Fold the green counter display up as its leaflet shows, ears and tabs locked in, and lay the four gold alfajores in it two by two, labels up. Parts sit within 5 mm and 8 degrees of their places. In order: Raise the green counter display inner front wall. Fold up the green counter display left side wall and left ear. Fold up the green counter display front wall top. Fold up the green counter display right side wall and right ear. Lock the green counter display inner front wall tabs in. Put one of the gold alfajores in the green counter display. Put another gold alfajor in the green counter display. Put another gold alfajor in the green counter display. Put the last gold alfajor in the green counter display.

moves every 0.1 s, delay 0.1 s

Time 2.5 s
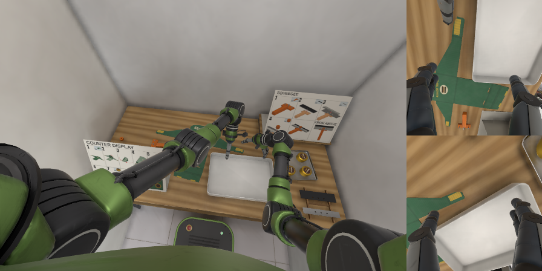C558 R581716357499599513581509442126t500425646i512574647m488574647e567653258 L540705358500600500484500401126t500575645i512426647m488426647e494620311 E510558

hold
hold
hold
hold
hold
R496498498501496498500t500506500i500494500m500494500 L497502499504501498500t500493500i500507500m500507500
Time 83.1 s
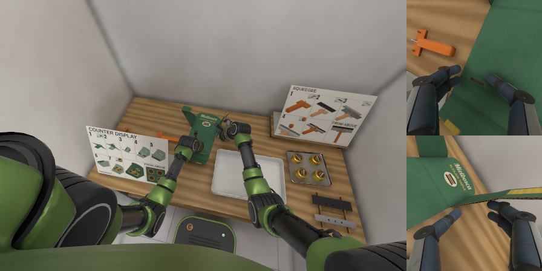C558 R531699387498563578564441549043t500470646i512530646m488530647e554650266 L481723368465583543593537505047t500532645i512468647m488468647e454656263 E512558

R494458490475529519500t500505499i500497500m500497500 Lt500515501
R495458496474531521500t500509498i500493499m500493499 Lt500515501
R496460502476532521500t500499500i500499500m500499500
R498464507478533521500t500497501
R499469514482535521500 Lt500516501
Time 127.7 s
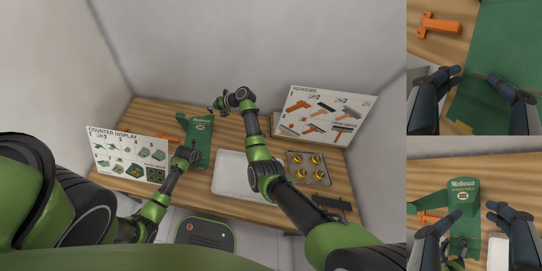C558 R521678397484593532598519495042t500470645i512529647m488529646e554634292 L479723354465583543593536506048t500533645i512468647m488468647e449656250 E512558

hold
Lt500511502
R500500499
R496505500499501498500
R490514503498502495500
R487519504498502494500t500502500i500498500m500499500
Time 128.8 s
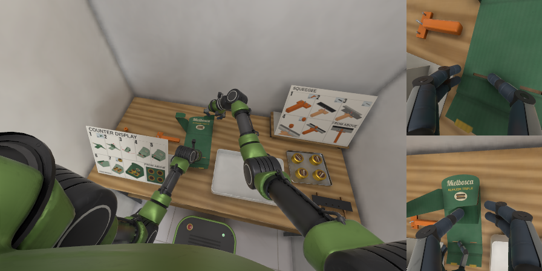C558 R517686398492595530599511492033t500475645i512525646m488525646e550632294 L479722354465583543593536505048t500533646i512468647m488468647e449656250 E512558

R495508500499501496500t500503501i500496501m500497501
R498512500499502494500t500504500i500495500m500495500 Lt500511501
R500515499499502493500t500505500i500494500m500494500
R502513499t500502499i500498499m500499499
R503511498t500505499i500496499m500497499
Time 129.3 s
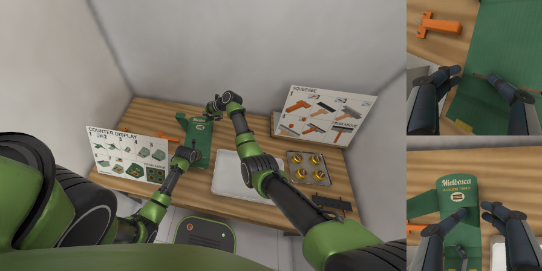C558 R516690398499596529599504490023t500480646i512519647m488520647e548631295 L479722354465583543593536505048t500533646i512468647m488468647e449656250 E512558

R504507499t500506498i500495498m500496498
R504506499m500496499
R504504499
R503503499t500503499i500497500m500497500
Rt500503499i500497500
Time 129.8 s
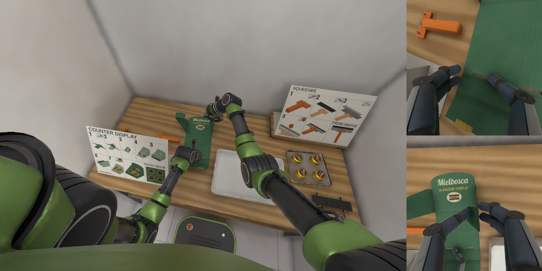C558 R517693398501596529599503490013t500485644i512515645m488516645e548631295 L479722354465583543593536505048t500533646i512468647m488468647e449656250 E512558

Rt500504499i500496499m500497499
Rt500505499i500495499m500496499
Rt500505499m500496499 Lt500511500
Rt500505498i500495498m500496499
Rt500505498i500494498m500496499 L499502498
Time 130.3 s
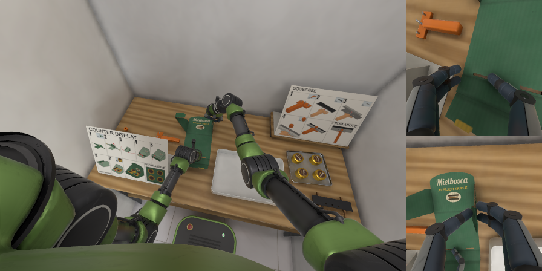C558 R517693398501596529599503489004t500490643i512511645m488511644e548631295 L479722354465583543593536505048t500533645i512468647m488468647e449656250 E512558

R500500499t500506498i500494498m500495499 L499497498t500511501
R500501499i500494498m500495499 L498488502498503503500
Rt500507498i500493498m500494499 L496478510497510505500
Rt500508497i500492498m500493498 L493466520496518508500t500501501
L490457528494525511500t500492500
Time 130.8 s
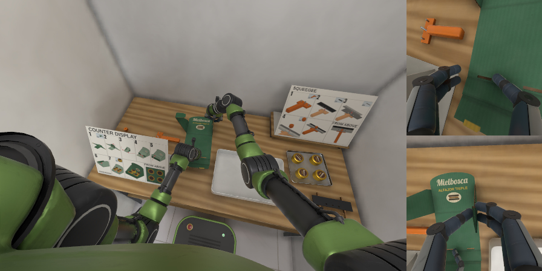C558 R517693398500596529599503489002t500491643i512510645m488510645e548631294 L477717356465583544591541496058t500543646i512468647m488468647e450656252 E512558

Rt500509496m500493497 L486453534494530512500t500490499
Ri500492497 L481454539496534512500
L474461541498538511500
L468470543501540510500
L463478544504542508500
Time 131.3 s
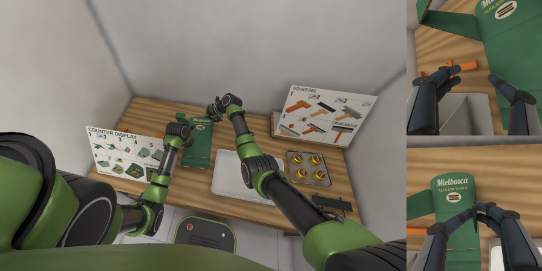C558 R517693398500596529599503489001t500491643i512509645m488509645e548631294 L470701371474580554574552457048t500534645i512468647m488468647e453656263 E512558

L461483544505543506500
L463485544505543506500
L468486545505541507500
L479488544505536509500
L493490543504529511500
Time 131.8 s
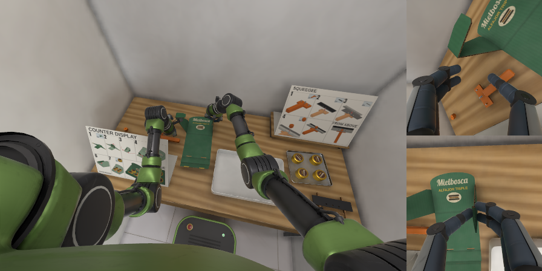C558 R517693398501596529599503489001t500491643i512509645m488509645e549631294 L456694390504575566532562428048t500533645i512468647m488468647e451653278 E512558

Rt500509497m500492497 L504492539503522512500
L509493534502517512500
L509495525502512509500
L506496514
R501501498
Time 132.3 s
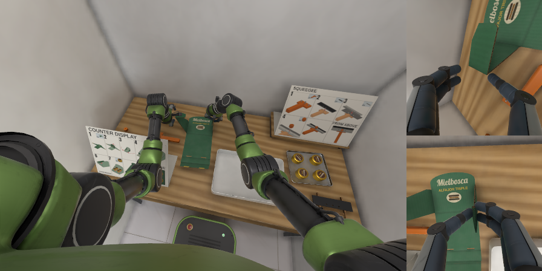C558 R517693397501596529599503489001t500491643i512509645m488509645e548631294 L457691405512574566502567425048t500533645i512468647m488468647e450647294 E512558

L501499501500501501500
L501499500
Rm500491496
L503498499
L510497497500498499500
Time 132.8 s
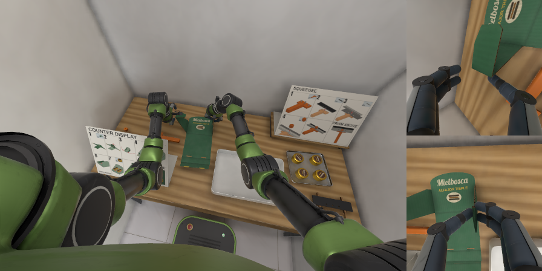C558 R517693397501596529599503489001t500491643i512509645m488509645e549631294 L458691406512574566500567425048t500533645i512468647m488468647e451646295 E512558

L520496496501496498500
L532497494502492496500
L540498493502490494500
L544503492503489494500
L544508492505490495500
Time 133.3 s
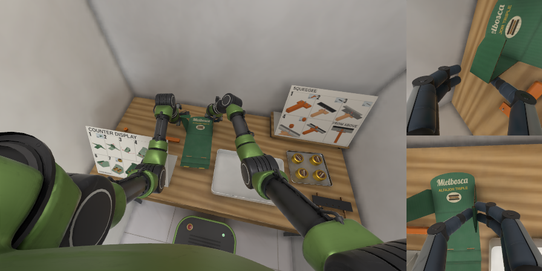C558 R517693397501596529599503489001t500491644i512509645m488509645e548631294 L470691404509572569511568428048t500533645i512468647m488468647e455648292 E512558

L543514492507495497500
L540520492509500500500
L537524492511506504500
L534528493511511506500
L528529494508512506500
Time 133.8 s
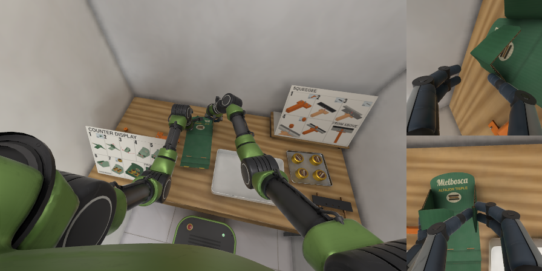C558 R517693397501596529599503489001t500491644i512509645m488509645e548631294 L484698402508564576512575435048t500533645i512468647m488468647e458650287 E512558

L522529496504510505500
Rt500508497m500490495 L515526497501507503500
L509521498
L506518498
L504515498
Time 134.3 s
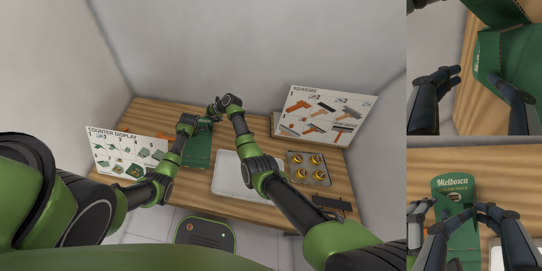C558 R517693397500596529599503490001t500491644i512509645m488509644e548631294 L492709401513561578500579438048t500533645i512468647m488468647e460650286 E512558

L503510499
Lt500500501
hold
hold
hold
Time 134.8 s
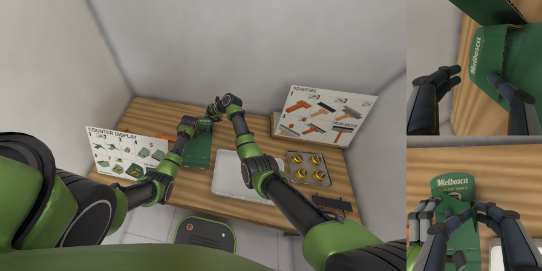C558 R517693397500596529599503490001t500491644i512509645m488509644e548631294 L493712401513561578500579438048t500533645i512468647m488468647e461650286 E512558

Lt500501500
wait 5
Lt500501499
hold
hold
Lt500501500
hold
hold
hold
Ri500493498m500489495
L499498499t500501501
L497490499
L493481499500499500500
L487472500500497499500
L481466501500494497500t500499500
L474464503496491495500
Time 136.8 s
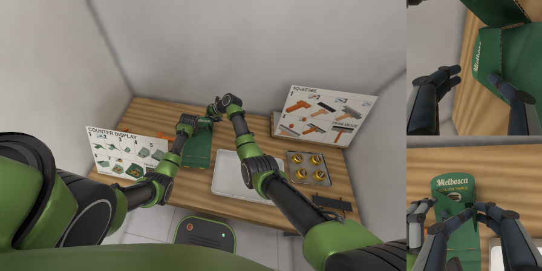C558 R517693397500596529599503490001t500490644i512509646m488509644e548631294 L491707401513561578501579438049t500534646i512468647m488468647e460650285 E512558

L469466504492489494500
L468472505491491495500
L469479505491494496500
L471484504493497498500
L473487503495500499500
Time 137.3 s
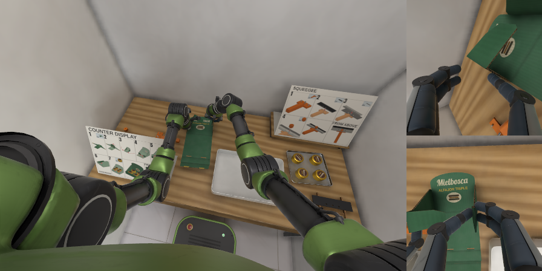C558 R517693397500596529599503490001t500490644i512509646m488509644e548631294 L479695402508567574514572432048t500533646i512468647m488468647e457649288 E512558

L474489502496501501500
L474490499497501501500
L475493488498499500500
L477496473499497498500
L479500458499492496500
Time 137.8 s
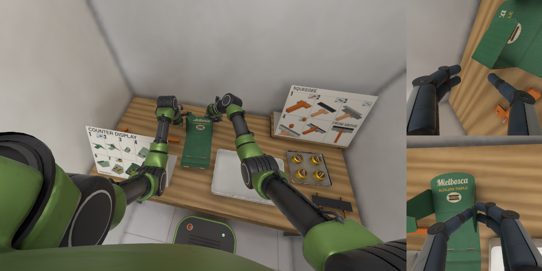C558 R517693397500596529599503490001t500490644i512509646m488509644e548631294 L467691401508572569515568428048t500533646i512468647m488468647e453649288 E512558

L484502449499486495500
L497509447496475495500
L511515449493466494500
L522520453491459494500
L527522455491457493500
